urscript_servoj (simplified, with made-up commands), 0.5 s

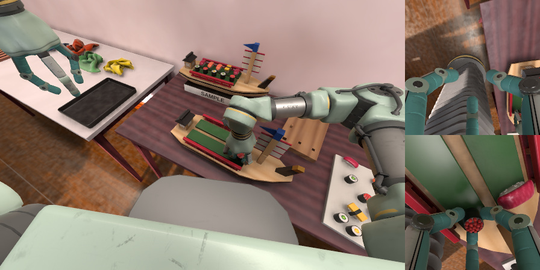R joints 86 23 -98 122 -138 116 -34, 380 -93 89, 3 -18 -98, 9 -98 18, 27, tips 0 -21 147, 19 10 147, -20 11 147. L joints 128 70 -97 110 -126 147 -18, 368 393 358, 0 0 -100, 100 -6 0, 46, tips 0 31 146, 27 -16 147, -26 -16 147. Torso joints 362. Base. Camera 98 12 587, 58 8 -81, 14 -99 0
right: servoj([1.4962, 0.3929, -1.7087, 2.1323, -2.4001, 2.0259, -0.5886])
right: rq_move(206)
right: set_thumb([0.000, -0.021, 0.147])
right: set_index([0.019, 0.010, 0.147])
right: set_middle([-0.020, 0.011, 0.147])
left: servoj([2.2404, 1.2146, -1.6891, 1.9222, -2.1953, 2.5677, -0.3198])
left: rq_move(173)
left: set_thumb([0.000, 0.031, 0.146])
left: set_index([0.027, -0.016, 0.147])
left: set_middle([-0.026, -0.016, 0.147])
set_torso([0.362])
set_base([0.000, 0.000, 0.0000])

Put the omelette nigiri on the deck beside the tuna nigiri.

right: servoj([1.6144, 0.3859, -1.6304, 2.1437, -2.2799, 2.0945, -0.6230])
right: rq_move(190)
right: set_thumb([0.000, -0.026, 0.147])
right: set_index([0.022, 0.013, 0.147])
right: set_middle([-0.023, 0.013, 0.147])
left: rq_move(172)
left: set_thumb([0.000, 0.031, 0.147])
left: set_middle([-0.027, -0.016, 0.147])
set_base([0.000, 0.000, -0.0002])
